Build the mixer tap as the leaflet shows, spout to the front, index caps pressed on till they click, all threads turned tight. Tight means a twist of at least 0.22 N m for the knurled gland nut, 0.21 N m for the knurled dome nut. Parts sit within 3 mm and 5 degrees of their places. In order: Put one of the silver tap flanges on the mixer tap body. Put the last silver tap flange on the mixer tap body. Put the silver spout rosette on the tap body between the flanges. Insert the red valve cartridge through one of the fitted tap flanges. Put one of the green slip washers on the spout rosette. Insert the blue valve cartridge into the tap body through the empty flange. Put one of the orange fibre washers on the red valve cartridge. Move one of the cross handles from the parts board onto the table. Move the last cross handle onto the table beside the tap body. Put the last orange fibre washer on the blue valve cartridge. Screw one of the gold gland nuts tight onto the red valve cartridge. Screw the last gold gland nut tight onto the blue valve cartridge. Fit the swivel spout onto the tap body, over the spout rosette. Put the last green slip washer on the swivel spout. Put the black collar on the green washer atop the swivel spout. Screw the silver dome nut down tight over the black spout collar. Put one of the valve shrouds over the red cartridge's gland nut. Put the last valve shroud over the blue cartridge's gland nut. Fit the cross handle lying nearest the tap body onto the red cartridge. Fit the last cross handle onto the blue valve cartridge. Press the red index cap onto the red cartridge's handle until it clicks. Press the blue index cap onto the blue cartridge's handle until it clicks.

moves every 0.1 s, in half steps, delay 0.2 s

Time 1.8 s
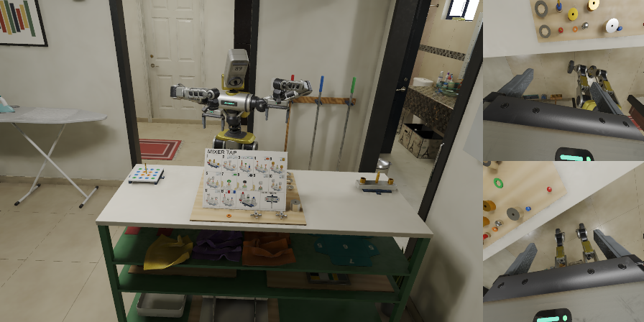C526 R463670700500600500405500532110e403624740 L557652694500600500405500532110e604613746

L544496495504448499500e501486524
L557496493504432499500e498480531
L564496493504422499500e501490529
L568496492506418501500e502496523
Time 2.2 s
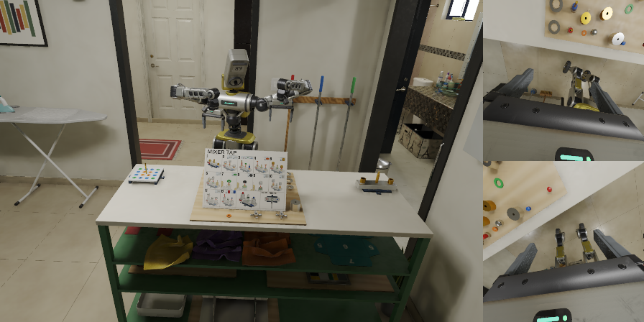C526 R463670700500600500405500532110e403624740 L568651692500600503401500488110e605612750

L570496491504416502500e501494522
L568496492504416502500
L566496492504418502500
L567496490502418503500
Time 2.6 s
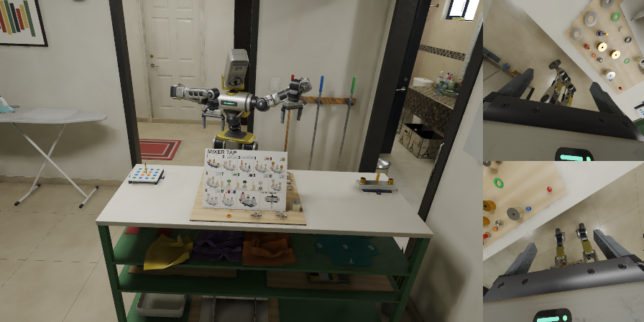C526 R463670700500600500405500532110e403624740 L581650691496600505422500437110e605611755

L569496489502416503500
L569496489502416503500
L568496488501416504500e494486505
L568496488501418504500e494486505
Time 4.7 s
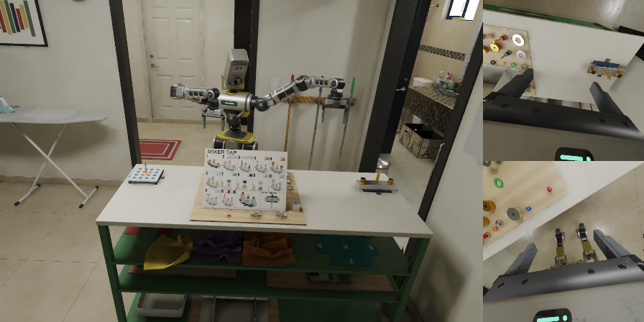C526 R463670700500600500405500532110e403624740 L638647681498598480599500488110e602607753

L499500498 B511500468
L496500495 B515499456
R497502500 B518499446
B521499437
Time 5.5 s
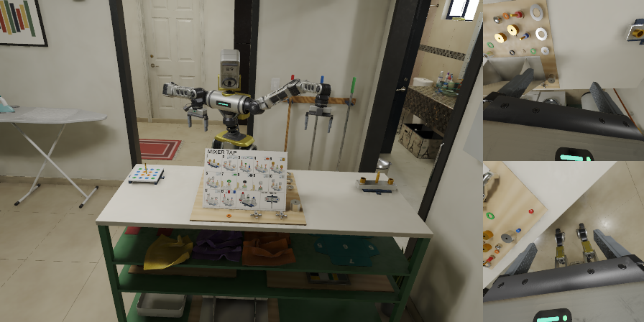C526 R433670700500600500417500556110e384624756 L597647635492598481593500463110e578607710

B523499430
L501500502 B521499436
B519499444
L501500502498500501500 B515499455
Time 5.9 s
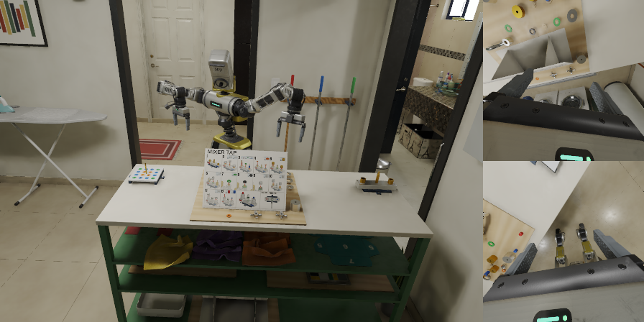C526 R406670707500600500433500574110e374624771 L549647604488598484581500441110e553607684

R503500500 B511499466
L506498501 B507500479
L506498501 B503500491
R503500498 L506500501
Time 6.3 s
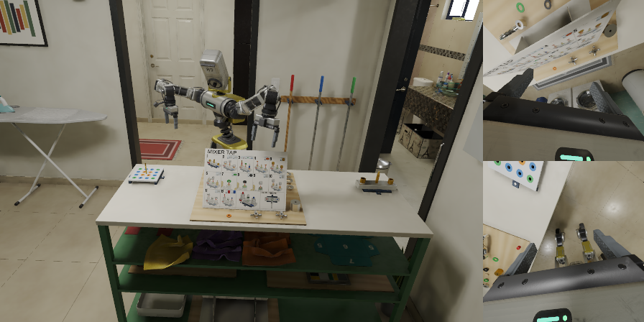C526 R396670712500600500441500581110e370624779 L527647595486598485574500433110e539607674

hold
hold
hold
L500522500500500500460
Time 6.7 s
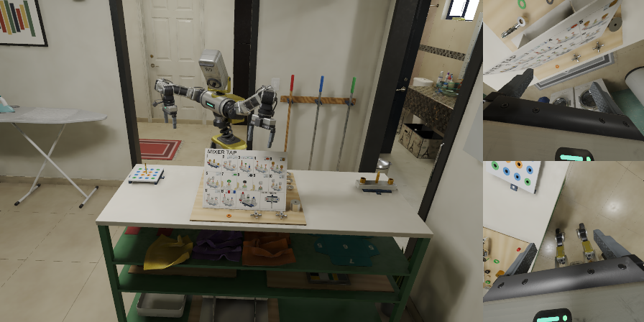C526 R395670712500600500442500581110e370624779 L526647595486598484574500433110e539607674

L500542500500500500460
L500548500500500500476
L500540500
L500524500
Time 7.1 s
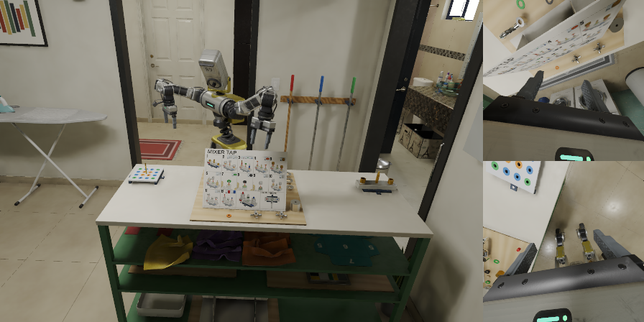C526 R395670712500600500442500581110e370624779 L526654595486598484574500433065e542609674

hold
hold
hold
hold
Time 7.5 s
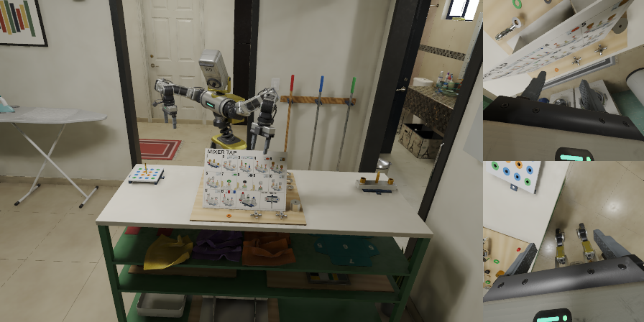C526 R395670712500600500442500581110e370624779 L526657594486598484574500433065e543610674

L500500500
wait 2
B498500499
B494500496
B489500492
B482500488
B476500483
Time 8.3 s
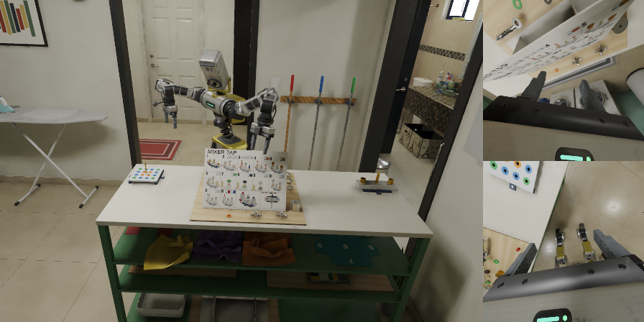C526 R397670715500600500443500582110e372624782 L526657596486598485573500431065e543610675

B470501479
B465501475
L500500500 B460501471
B455501467
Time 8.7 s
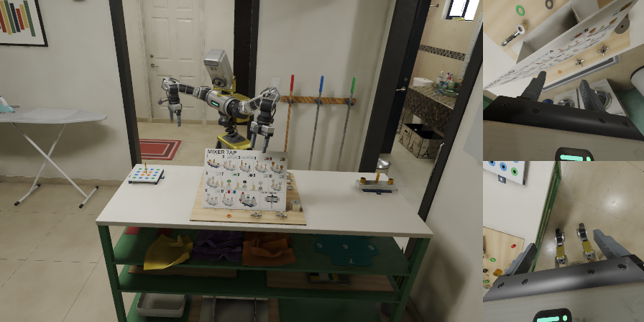C526 R405670728500600500449500586110e383624795 L525657600485598486568500427065e548610678

B450502464
R501500502 L500500500 B446502461
B442502458
B438502456
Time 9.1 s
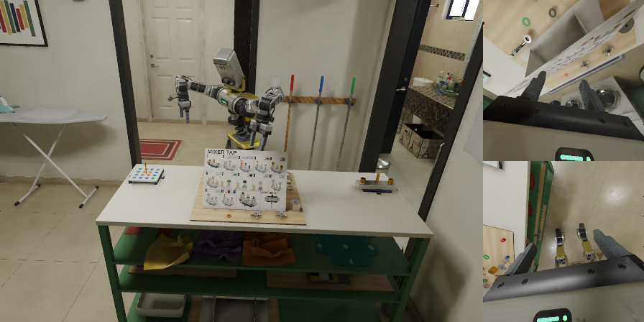C526 R419670749500600500459500591110e404624817 L524657608483598488559500419065e555610682

B435503454
B433503452
L500500500 B431503450
B429504449
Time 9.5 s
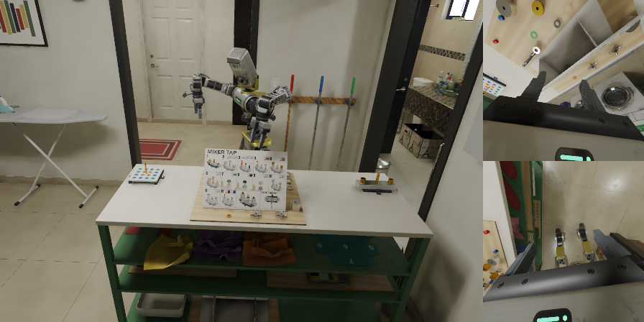C526 R438670770500600500470500596110e434624841 L524657617482598490549500413065e565610687

B428504448
B427504447
R500500500 B427503447
B427503448
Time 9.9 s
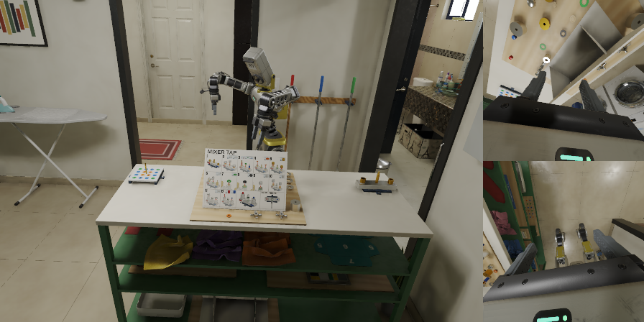C526 R468670795500600500488500599110e473624863 L526657629480598493532500405065e577610691

B428503449
B430504450
B432503451
B434503452
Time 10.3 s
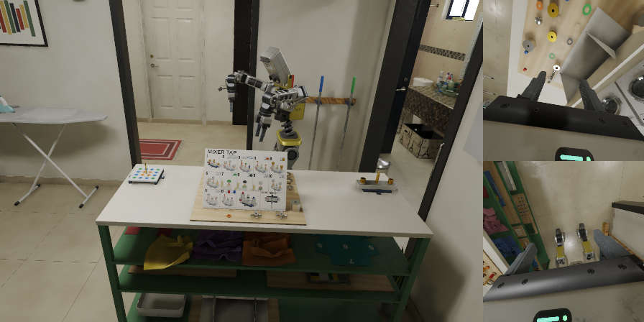C526 R499670812500600500504500600110e514624879 L530657639479598496517500401065e590610692

B437503454
B441503457
B444502460
L499502498 B448501463
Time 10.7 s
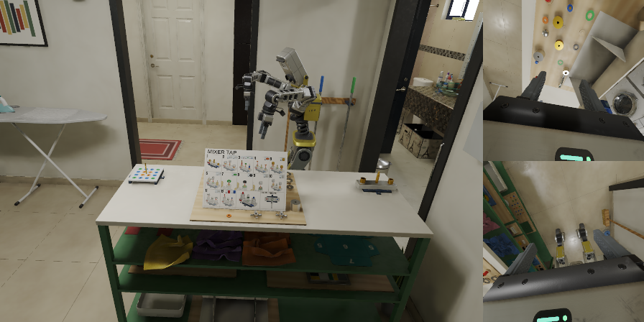C526 R527670823500600500517500599110e552624888 L534657648479598499503500400065e601610692

B453501466
B458501470
B462501473
R499500498 B468501477
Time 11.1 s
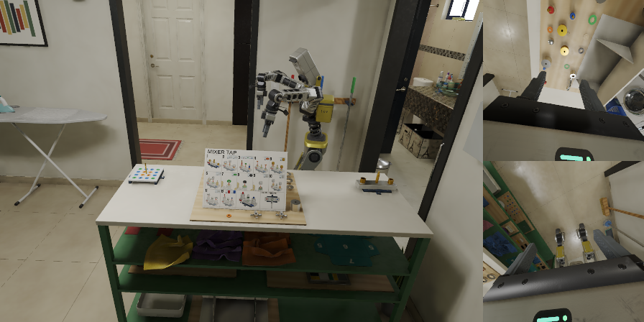C526 R548670829500600500527500596110e582624891 L538657653479598501493500400065e610610690

B474501481
R497500500 L499500498 B480500485
B485500489
L500500500 B491500494
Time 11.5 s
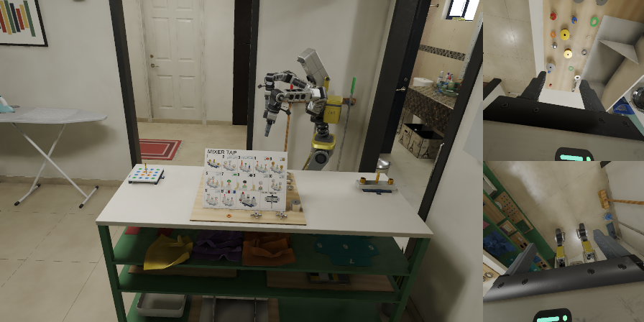C526 R559670831500600500532500595110e599624891 L540657656479598502488500401065e615610689

hold
hold
hold
hold
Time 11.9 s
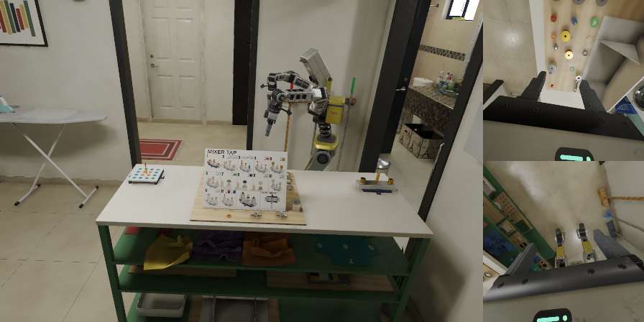C526 R562670831500600500533500594110e602624890 L541657656479598503487500401065e616610689

R502500499
hold
L500500500
hold
hold
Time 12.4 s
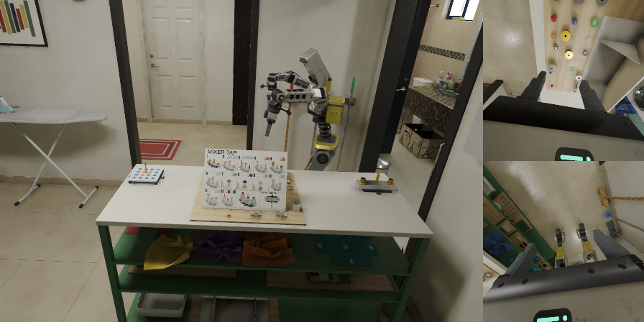C526 R562670831500600500533500594110e602624890 L541657656479598503487500401065e616610689

hold
L522500496500504500500
L547500493500508497500
L575500487499514496500
L597502483498522494500
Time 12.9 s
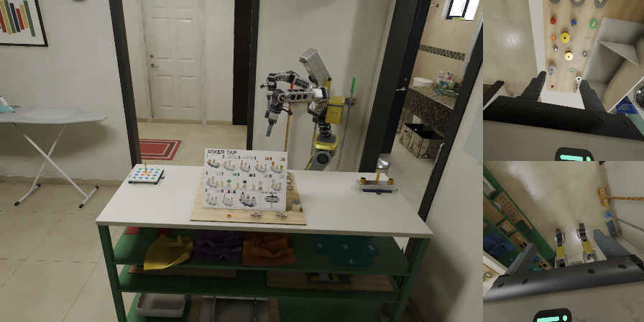C526 R562670831500600500533500594110e602624890 L545657656480598503484500401065e620610688

L611502483498536494500
L613512482497550492500e574506503
L588548485496560491500
L556586491495564489500
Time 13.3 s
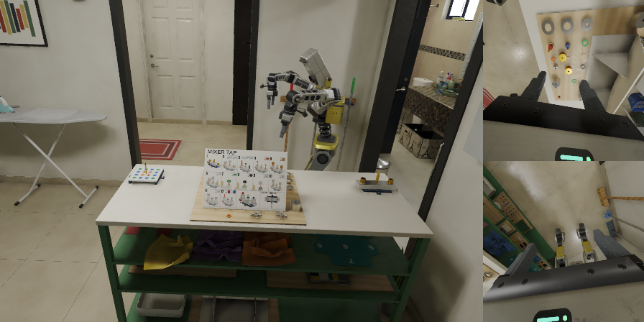C526 R562670831500600500533500594110e602624890 L568658652485599506459499409065e637610688

L525612494495562489500
L508620497494558492500
L502620499492554493500
L502618499491554494500
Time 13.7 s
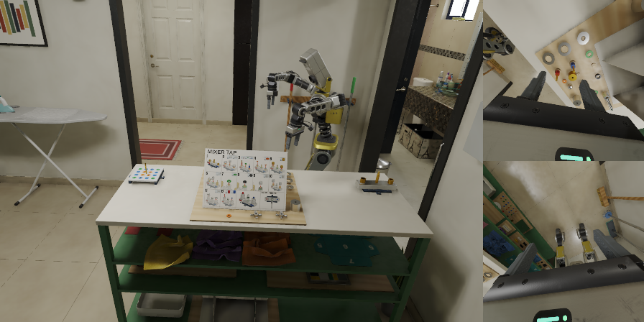C526 R562670831500600500533500594110e602624890 L576681650494600506423500437065e640619684

L502610499492550496500
L500598500493544498500
L499574498494534499500
L500548497496522498500
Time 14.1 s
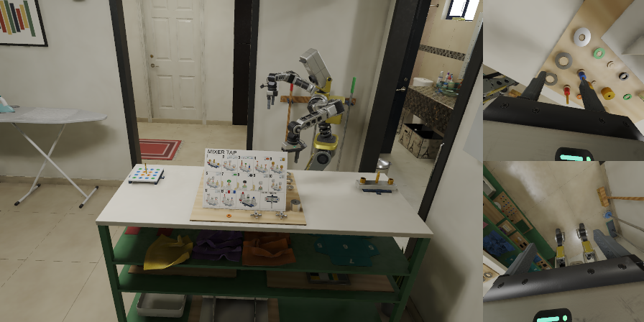C526 R562670831500600500533500594110e602624890 L576705650499600502405500470065e637626681

L502524499497512500500
hold
hold
hold
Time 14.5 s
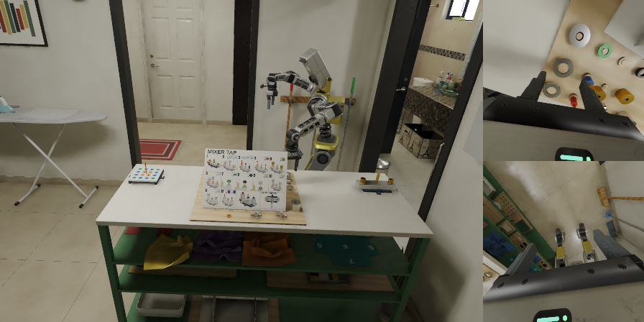C526 R562670831500600500533500594110e602624890 L576712650500600500402500481065e636628680

hold
L500518500
L500538500
L497556500
L499564498
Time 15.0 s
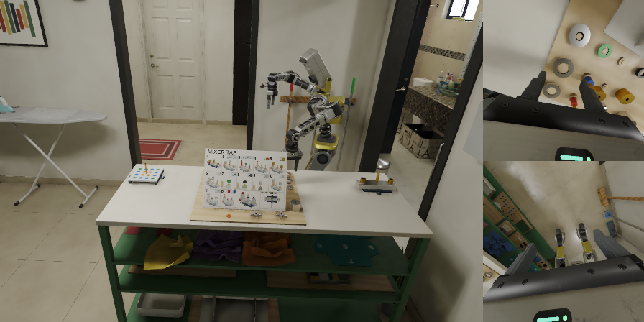C526 R562670831500600500533500594110e602624890 L576714650500600500402500480065e634630680

L500556500
L500540500
L500520500
hold
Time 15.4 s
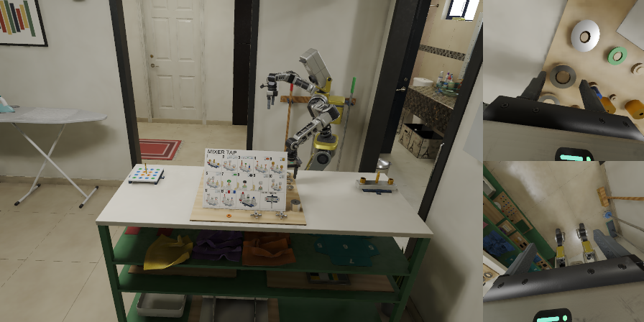C526 R562670831500600500533500594110e602624890 L576727650500600500402500480065e630634679

hold
L500498500500500500481
L500500500
hold
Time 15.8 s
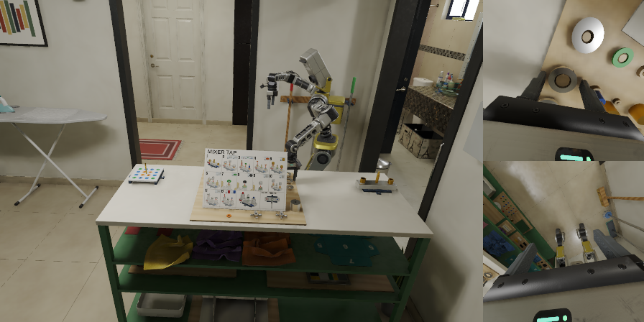C526 R562670831500600500533500594110e602624890 L576728650500600500402500480052e630634679

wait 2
L500500500502500499494
hold
L500500500
hold
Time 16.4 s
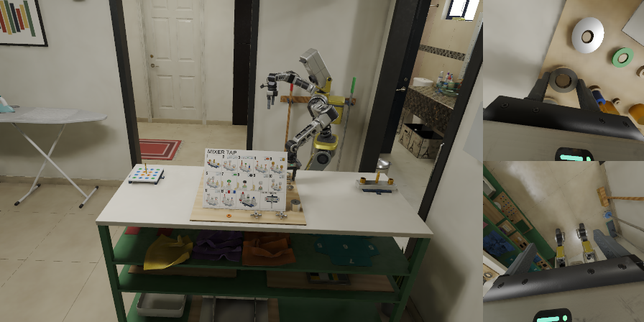C526 R562670831500600500533500594110e602624890 L576728650500600500402500480052e629634679

L500496500
L500480500
L498458501
L489434505
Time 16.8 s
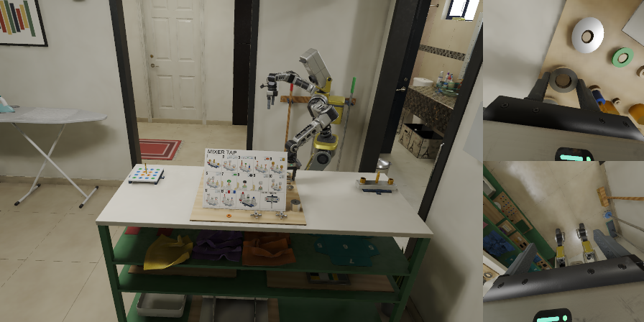C526 R562670831500600500533500594110e602624890 L576726650500600500402500480052e630633679

L478416511500504500500
L467414516500506500500
L460422517500506500500
L466442515500506500500
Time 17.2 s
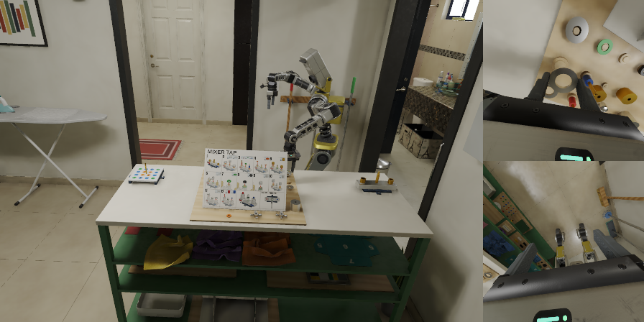C526 R562670831500600500533500594110e602624890 L572710652500600500402500483052e633628680

L475462511
L488480507500502500500
L497494502
hold
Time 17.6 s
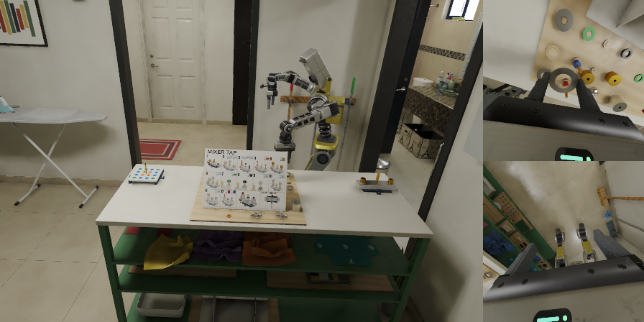C526 R562670831500600500533500594110e602624890 L566700655500600500401500486052e631627680

hold
B500500503
B500500514
B500500529
R500500497 L503500498 B500500543
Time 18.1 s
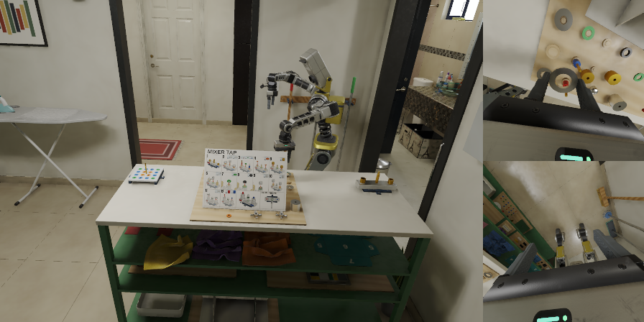C526 R561670829500600500531500595110e600624889 L569700653500600500401500484052e633627680

B500500555
L502500499501500502500 B500500564
L502500499 B500500569
B500500571
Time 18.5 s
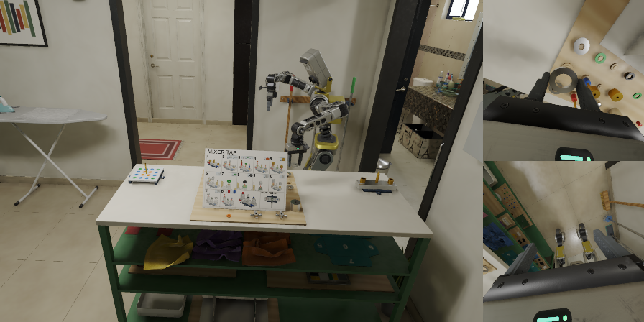C526 R558670813500600500516500599110e587624879 L593700641500600500405500469052e653627678

R499500498 B500500571
B500500567
R500500500 B500500558
B500500547
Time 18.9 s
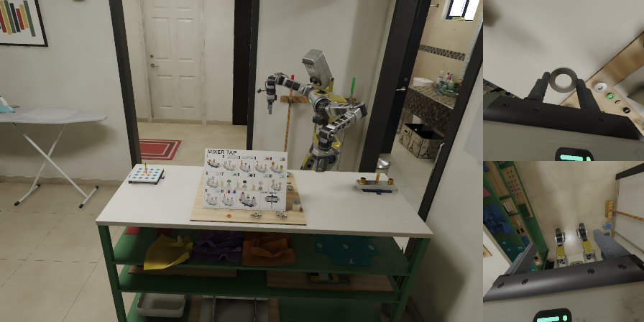C526 R557670791500600500494500600110e572624862 L629701630499600500414499449052e679627679

R500500503 B500500535
L497500500 B500500520
L496500501 B498500509
R500500503 B488500514
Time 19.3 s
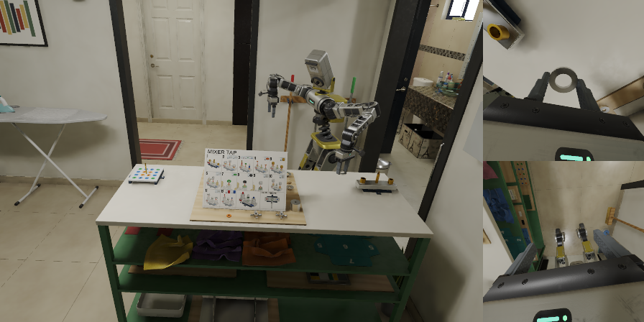C526 R559670781500600500484500599110e565624852 L648701628499600500420499440052e693627682

B474499531
R509496498 L509498498500500500500 B461498549
L510498500 B453498559
B451498560
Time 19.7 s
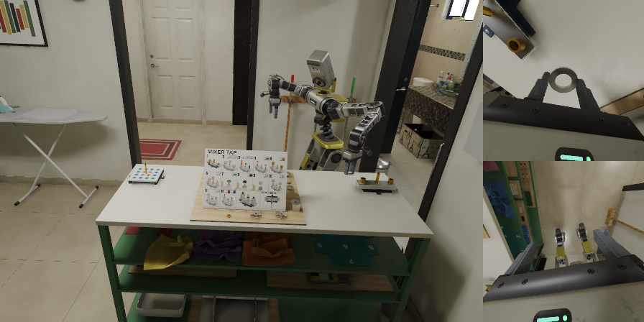C526 R567670776501600500477500597110e571624846 L665701630500600500424500435052e712627688

B456498554
B466498542
B481499524
L493500498
